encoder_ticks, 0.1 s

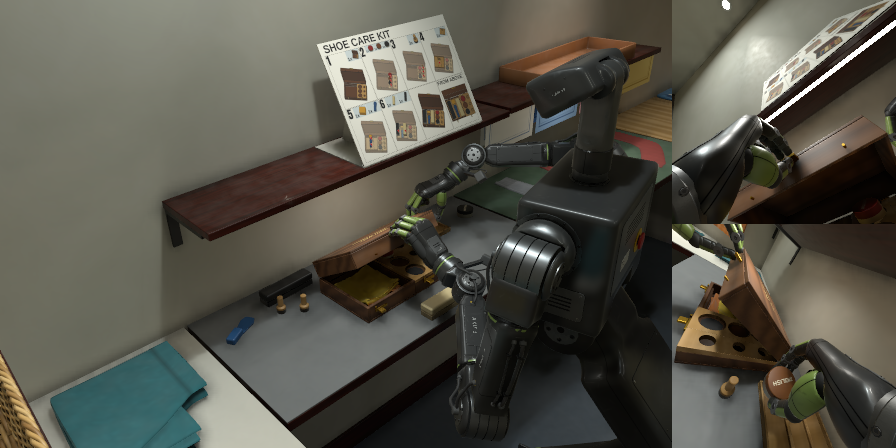R joints 50 66 -58 97 107 -42 -37, 507 -251 87, 13 26 -96, 62 73 28, 43, tips 15 16 124, 24 74 125, 6 73 125, -10 43 56, -22 42 51. L joints 5 13 -54 120 -87 -43 82, 436 -26 181, 94 -21 -26, -26 4 -97, 2, tips 16 -40 121, 20 -57 124, 4 -58 124, -13 -58 122, -27 -59 109. Torso joints 392. Base. Camera -245 1056 913, 56 -68 -48, -79 -60 -6
2620,2795,1391,3149,3265,1574,1622,43,15,16,124,24,74,125,6,73,125,-10,43,56,-22,42,51,2107,2190,1434,3408,1058,1558,2981,2,16,-40,121,20,-57,124,4,-58,124,-13,-58,122,-27,-59,109,392,0,0,2048

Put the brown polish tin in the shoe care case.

2620,2795,1391,3149,3265,1574,1622,28,17,37,120,23,64,123,6,62,121,-11,44,55,-22,42,51,2133,2152,1464,3418,1154,1569,2908,0,17,-52,118,20,-48,121,4,-54,123,-13,-54,122,-27,-56,109,392,0,0,2048
